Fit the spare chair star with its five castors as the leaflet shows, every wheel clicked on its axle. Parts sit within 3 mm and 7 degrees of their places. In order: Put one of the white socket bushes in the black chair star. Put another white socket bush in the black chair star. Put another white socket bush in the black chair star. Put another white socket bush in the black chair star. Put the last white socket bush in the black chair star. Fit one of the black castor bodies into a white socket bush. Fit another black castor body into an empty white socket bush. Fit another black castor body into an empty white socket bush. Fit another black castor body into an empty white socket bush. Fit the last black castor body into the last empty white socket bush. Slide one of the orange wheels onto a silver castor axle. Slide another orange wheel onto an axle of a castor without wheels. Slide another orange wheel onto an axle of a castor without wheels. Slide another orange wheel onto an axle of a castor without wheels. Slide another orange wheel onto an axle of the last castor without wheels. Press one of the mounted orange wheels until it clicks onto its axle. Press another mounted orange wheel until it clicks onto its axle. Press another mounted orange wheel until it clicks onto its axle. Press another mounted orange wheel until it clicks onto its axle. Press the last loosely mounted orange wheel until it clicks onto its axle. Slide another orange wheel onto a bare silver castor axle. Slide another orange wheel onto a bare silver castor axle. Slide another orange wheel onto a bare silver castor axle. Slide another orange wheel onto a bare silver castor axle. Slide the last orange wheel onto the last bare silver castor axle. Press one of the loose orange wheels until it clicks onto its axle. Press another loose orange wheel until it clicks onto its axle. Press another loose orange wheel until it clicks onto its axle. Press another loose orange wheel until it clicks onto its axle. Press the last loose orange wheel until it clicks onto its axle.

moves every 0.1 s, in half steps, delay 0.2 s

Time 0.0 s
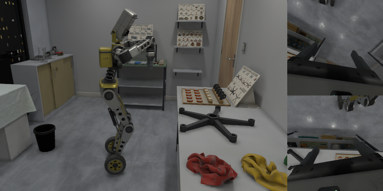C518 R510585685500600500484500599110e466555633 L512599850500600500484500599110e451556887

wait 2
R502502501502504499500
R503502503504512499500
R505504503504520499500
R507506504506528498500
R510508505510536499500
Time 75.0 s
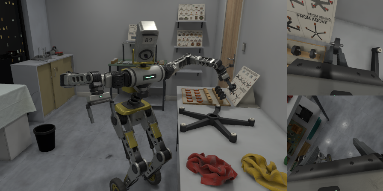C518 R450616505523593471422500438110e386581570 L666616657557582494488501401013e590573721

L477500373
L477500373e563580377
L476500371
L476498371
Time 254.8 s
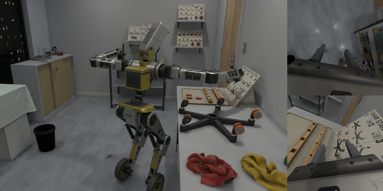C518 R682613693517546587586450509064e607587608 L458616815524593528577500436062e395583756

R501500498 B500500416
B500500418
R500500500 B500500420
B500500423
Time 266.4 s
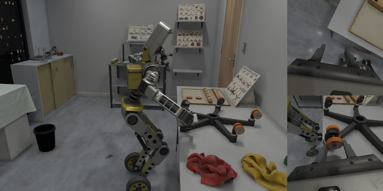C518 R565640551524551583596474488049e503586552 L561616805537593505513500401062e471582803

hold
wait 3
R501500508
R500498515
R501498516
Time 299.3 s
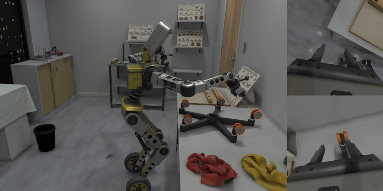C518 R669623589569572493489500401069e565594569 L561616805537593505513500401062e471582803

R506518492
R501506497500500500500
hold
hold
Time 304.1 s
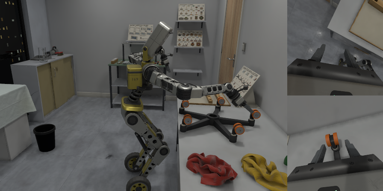C518 R666629579575566490487500401062e555594562 L561616805537593505513500401062e471582803

R422474407502502518500
R421490404502500520500
R418502402504500520500
R418514402504500520500
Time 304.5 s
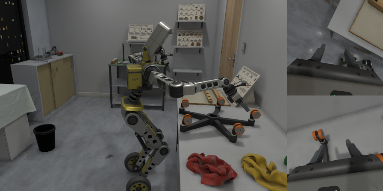C518 R650622560566575491486500401068e541589555 L561616805537593504513500401062e471582803

R422522407502500518500
R430530418501502516500
R441532428502502514500
R459524450501500510500
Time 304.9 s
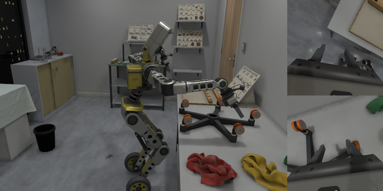C518 R633625540555583492486500401068e531586552 L561616805537593505513500401062e471582803

R476516470500500506500
R488510487
R496504495
hold
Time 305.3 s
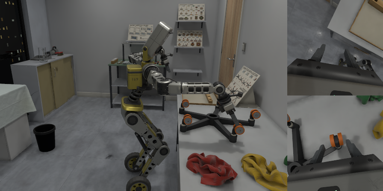C518 R625630530550586493486500401068e528586552 L561616805537593505513500401062e471582803

hold
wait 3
R504506501
R508512499
R514524498
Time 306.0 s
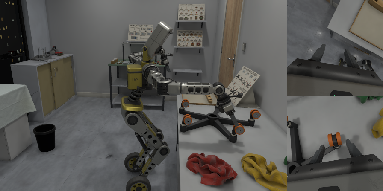C518 R625630530550586493486500401068e528586552 L561616805537593505513500401062e471582803

R520534498500498500500
R524540496
R524538496500498500500
R518528496
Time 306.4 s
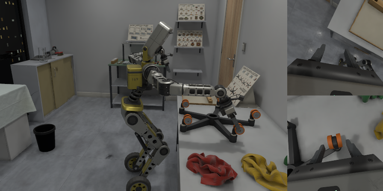C518 R628635530550587493486500401068e531587552 L561616805537593505513500401062e471582803

R510516499500500500460
R504508501500500500460
R501502502500500500460
R501502502500500500460
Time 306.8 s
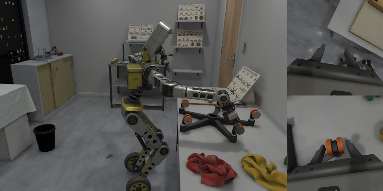C518 R632641529550587494487500401043e536589553 L561616805537593505513500401062e471582803

R501502502500500500460
R501502502500500500460
hold
hold
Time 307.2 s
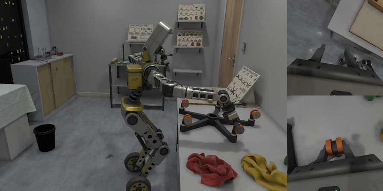C518 R632641529550586493487500401043e536589553 L561616805537593505513500401062e471582803

hold
R498500501501500496500
R496500501499500492500
R494498502499500492500
R492498502499500492500
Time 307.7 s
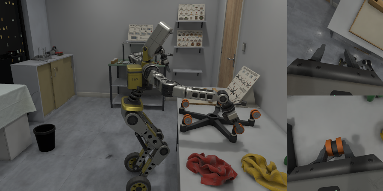C518 R632641530553585493487500401043e534589553 L561616805537593505513500401062e471582803

hold
R496502501
R498502501
hold
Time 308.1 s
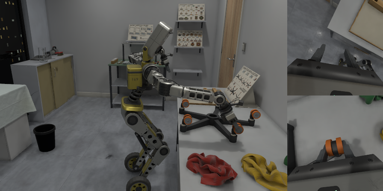C518 R631640530556582492487500401043e531588552 L561616805537593505513500401062e471582803

hold
R498502501501500502510
hold
R500500500501500502520
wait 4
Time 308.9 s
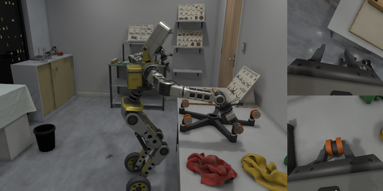C518 R631641530556583493487500401057e531588552 L561616805537593505513500401062e471582803

hold
R494492502
R488482502
R476464504
R466452507
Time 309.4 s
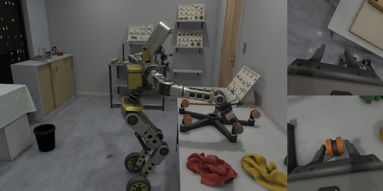C518 R630639530556583493487500401063e530587552 L561616805537593505513500401062e471582803

R446450515502500506500
R429454527503500516506e448482496
R408464542504500524500e441486498
R391474554504500532500
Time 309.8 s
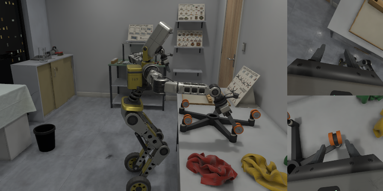C518 R619629533552585493487500401063e520583551 L561616805537593505513500401062e471582803

R380486559505500536500
R377494562506500538500
R377502562506502538500
R377510562506502538500
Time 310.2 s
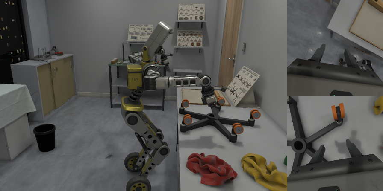C518 R594625545530595496487500401069e506578552 L561616805537593505513500401062e471582803

R388516557507500534500e452482513
R405518549505500530500e462488512
R431514535505500522500
R457510522502500514500
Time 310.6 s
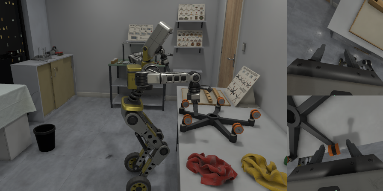C518 R573627556509600498486499401069e497574554 L561616805537593505513500401062e471582803

R480506511502500508500
R493504504
hold
hold
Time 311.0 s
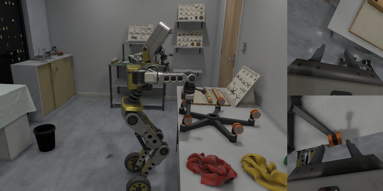C518 R565629560500600500486500401069e493573556 L561616805537593505513500401062e471582803

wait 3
R502506499
R502516499
R500528500
R500538500500498500500
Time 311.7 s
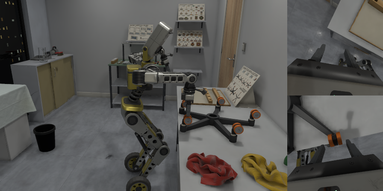C518 R565630560500600500486500401069e493573555 L561616805537593505513500401062e471582803

R501544497
R501542497500498500500
R502532499
R500520500500500500460
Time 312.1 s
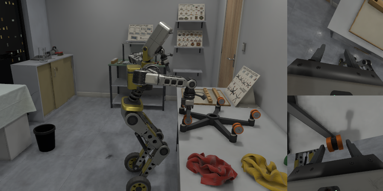C518 R566639560500600500487500401069e495573555 L561616805537593505513500401062e471582803

R500510500500500500460
R501502502500500500460
R501500502500500500460
R501502502500500500460
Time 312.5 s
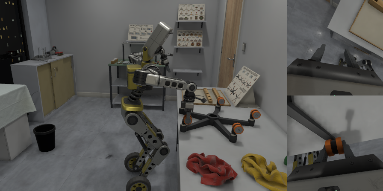C518 R566641560500600500487500401043e495573555 L561616805537593505513500401062e471582803

R500500500500500500460
hold
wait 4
R498500501498500494500
R494500502499500490500
